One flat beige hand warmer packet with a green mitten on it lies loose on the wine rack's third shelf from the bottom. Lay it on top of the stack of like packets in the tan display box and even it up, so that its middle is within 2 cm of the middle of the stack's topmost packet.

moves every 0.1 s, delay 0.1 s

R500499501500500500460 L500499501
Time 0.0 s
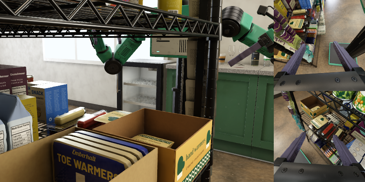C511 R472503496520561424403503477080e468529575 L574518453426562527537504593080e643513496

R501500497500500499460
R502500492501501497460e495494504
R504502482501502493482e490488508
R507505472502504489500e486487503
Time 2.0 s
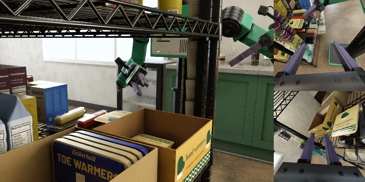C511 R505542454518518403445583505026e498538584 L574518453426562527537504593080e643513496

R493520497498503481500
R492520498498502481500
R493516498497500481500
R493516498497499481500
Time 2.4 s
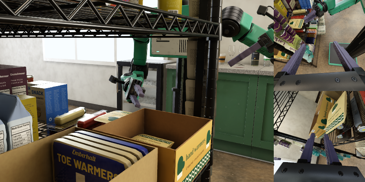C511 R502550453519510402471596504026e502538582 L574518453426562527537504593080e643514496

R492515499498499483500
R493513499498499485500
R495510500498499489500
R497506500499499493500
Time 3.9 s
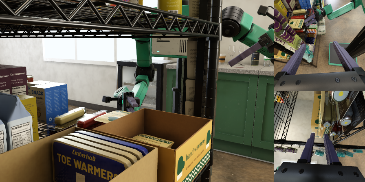C511 R499558452523500403500600500026e509541576 L574519453426562527537504593080e643514496

R501500493
R503500485
R504500478
R505500474499500500495
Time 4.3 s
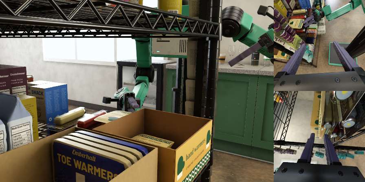C511 R500558447523500403500600500026e509542573 L574518453426562527537504593080e643514496

R505500476
R504499482500500500495
R502499491
R500499498500500500495
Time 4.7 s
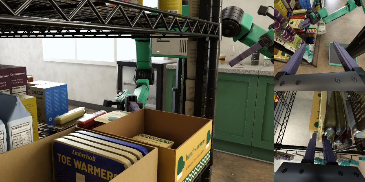C511 R502558437523499403500600499016e509544564 L574519452426562527537504593080e643514496

hold
R500499502500500500497
hold
R500500501500500500497
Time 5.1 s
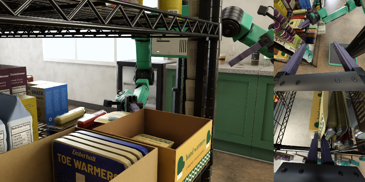C511 R502558437523500403500600499007e508544563 L574519453426562527537504593080e643514496

hold
R499499501
hold
R499499501500500500497
hold
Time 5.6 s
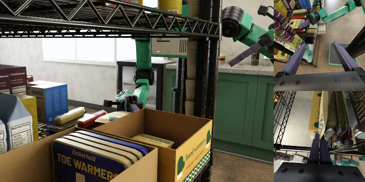C511 R502558437523500403500600500002e508544563 L574519453426562527537504593080e643514496

hold
R500499501500500500505
R500498501
R499494501
R498487500499500500500
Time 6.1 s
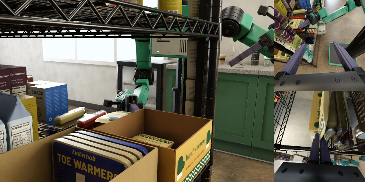C511 R502558437523500403500600500002e508544563 L574519453426562527537504593080e643514496

R496475498498500501500
R494465497497500502500
R494455496496500502500
R493449495496500502500
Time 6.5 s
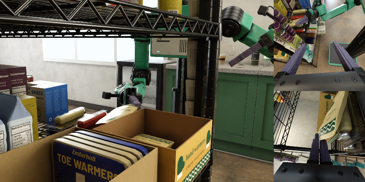C511 R501548436523498403498600498002e503544564 L574519453426562527537504593080e643514496

R496450492496500502500
R499454487496500502500
R503460478496500502500
R508468470496500502500
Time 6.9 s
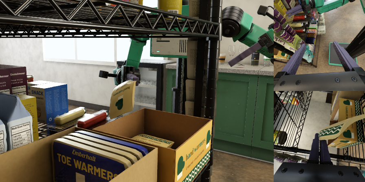C511 R500528432523494403495600492002e488543561 L574518453426562527537504593080e643514496

R514477462
R518483457499499501500
R518490455501498500500
R519495455503498498500
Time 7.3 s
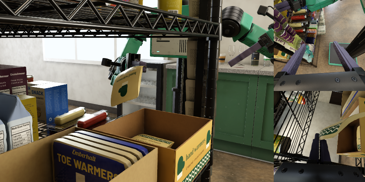C511 R505517416524490403493599488002e478538543 L574519452426562527537504593080e643514496

R517500459504499498500
R515503465505499498500
R511503475504499498500
R506503485503499498500
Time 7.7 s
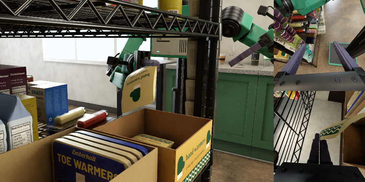C511 R513516397526494404496600493002e480532524 L574519452426562527537504593080e643514496

R503502494
hold
hold
hold
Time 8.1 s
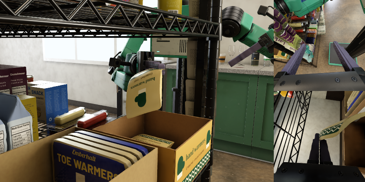C511 R515517393526496404498600496002e482530520 L574519453426562527537504593080e643514496

hold
hold
hold
hold
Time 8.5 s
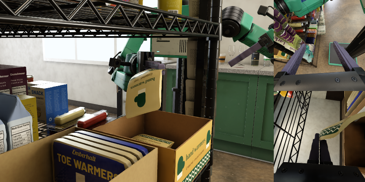C511 R515517393526496404498600496002e482530520 L574519452426562527537504593080e643514496

hold
hold
hold
hold
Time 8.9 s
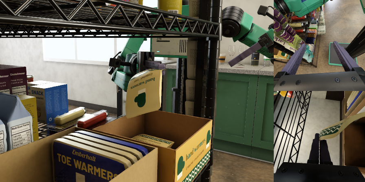C511 R515517393526496404498600496002e482530520 L574519452426562527537504593080e643514496

hold
hold
hold
hold
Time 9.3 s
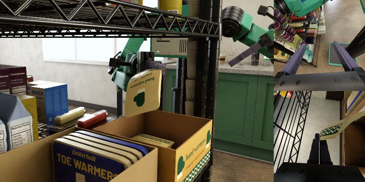C511 R515517393526496404498600496002e482530520 L574519452426562527537504593080e643514496

hold
hold
hold
hold
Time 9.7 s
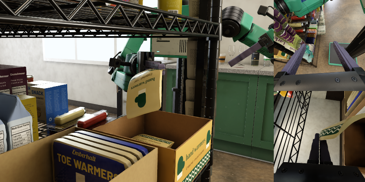C511 R515517393526496404498600496002e482530520 L574519452426562527537504593080e643514496

hold
hold
hold
hold
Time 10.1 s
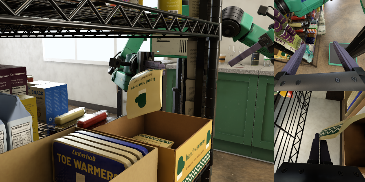C511 R515517393526496404498600496002e482530520 L574519452426562527537504593080e643514496

hold
hold
hold
hold
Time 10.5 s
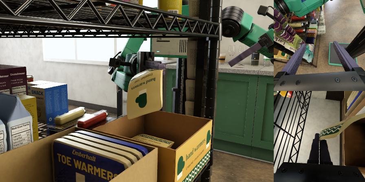C511 R515517393526496404498600496002e482530520 L574519452426562527537504593080e643514496

hold
hold
hold
hold
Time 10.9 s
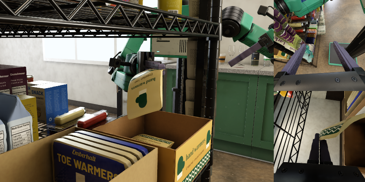C511 R515517393526496404498600496002e482530520 L574519452426562527537504593080e643514496

hold
hold
hold
hold
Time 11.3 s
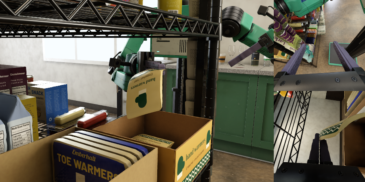C511 R515517393526496404498600496002e482530520 L574519452426562527537504593080e643514496

hold
hold
hold
hold
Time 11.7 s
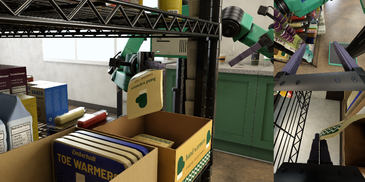C511 R515517393526496404498600496002e482530520 L574519452426562527537504593080e643514496

hold
hold
R501502501502500499500
R501507501504499498500
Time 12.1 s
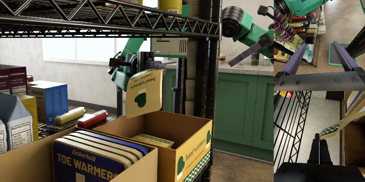C511 R515517393526496404498600496002e482530520 L574519452426562527537504593080e643514496

R499515500508499495500e471475492
R498523500512500493500e466465488
R495529499515500492500
R495531499516501491500
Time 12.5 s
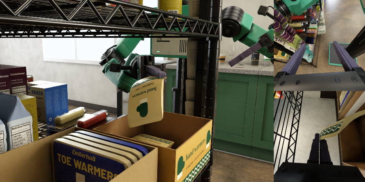C511 R515523393527505404505600507002e472521517 L574519452426562527537504593080e643514496

R498530500516501491500
R499529502516500491500
R501525504517500491500
R503521506516500491500
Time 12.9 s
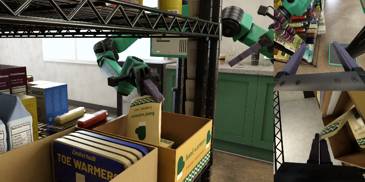C511 R514537392529524407518594530002e467512513 L574519452426562527537504593080e643513497

R505519507516501491500
R507518508516501491500
R507517509516500491500
R508516509516500491500
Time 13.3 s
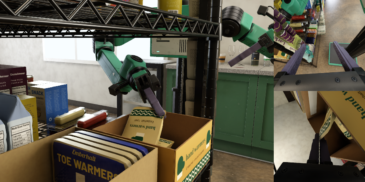C511 R516546394532541415530581551002e466501509 L574519453426562527537504593080e643513497

R507515509515501491500
R506513509514501492500
R505509507510500494500
R503505505506500496500
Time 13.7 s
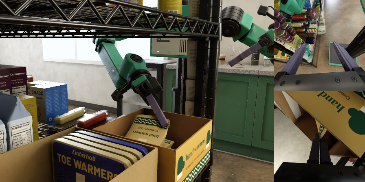C511 R519553398538555425540563566002e467493505 L574519452426562527537504593080e643513497

R501501503503500498500
hold
hold
R500499501
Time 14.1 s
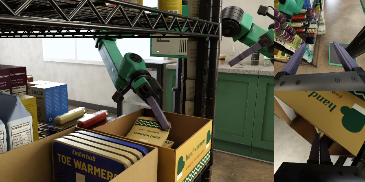C511 R520554399540558429542558570002e468491504 L574519453426562527537504593080e643513497

hold
R500499502500500500511
hold
hold
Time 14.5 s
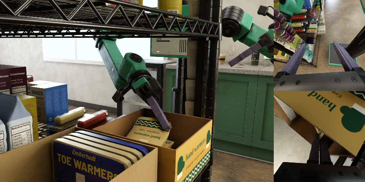C511 R520554399540558429542557570002e469491503 L574519452426562527537504593080e643513497

hold
hold
R501497501
R503495502499500501509
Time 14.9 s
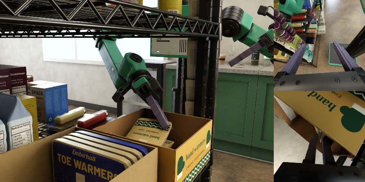C511 R520554399540558429542557570013e468491503 L574519452426562527537504593080e643513497

R506490504498500502500
R508484505497500502500
R508481507495500503500
R508481508492500505500
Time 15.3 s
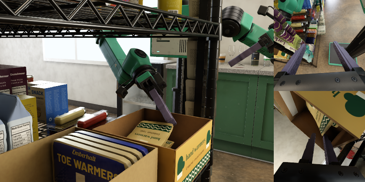C511 R523549400538556427541561568022e468488503 L574519452426562527537504593080e643513497

R507482509489500507500
R505483511487500508500
R500485517487500508500
R496487523489500506500
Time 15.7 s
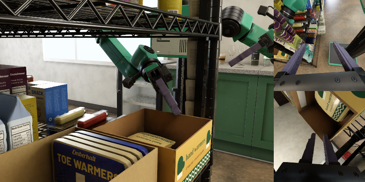C511 R525542404533547418534575557022e464486506 L574519452426562527537504593080e643513497

R490491532492500504500
R484494540494500503528
R481496544496500502500e475498533
R481497545497500502500e477499536
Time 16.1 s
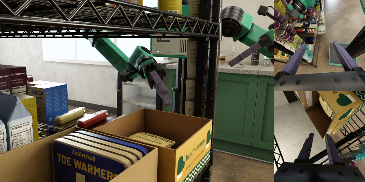C511 R520539418529539413529583547048e455488516 L574519452426562527537504593080e643513496

R481498544497500502500e479500539
R482498541497500502500e482501540
R486498531498500501500e488504533
R492499521499499501500e493509526
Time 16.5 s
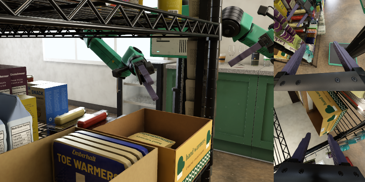C511 R512537436528536411527586543050e446487532 L574519453426562527537504593080e643514496

R496500511
R498500504
hold
hold
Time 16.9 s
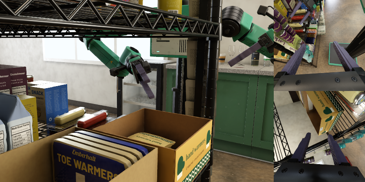C511 R510537440528536411526587543050e444489539 L574519453426562527537504593080e643513496

hold
hold
hold
hold
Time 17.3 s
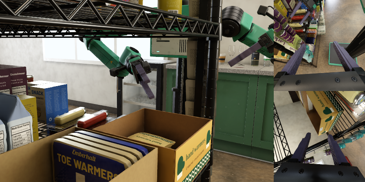C511 R510538440528536411526586543050e444489539 L574519453426562527537504593080e643513496

hold
hold
hold
hold
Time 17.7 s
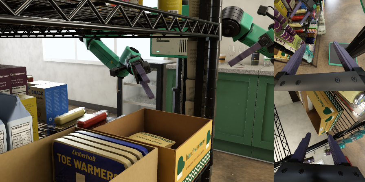C511 R510538440528536411526586543050e444489539 L574519453426562527537504593080e643513496

done
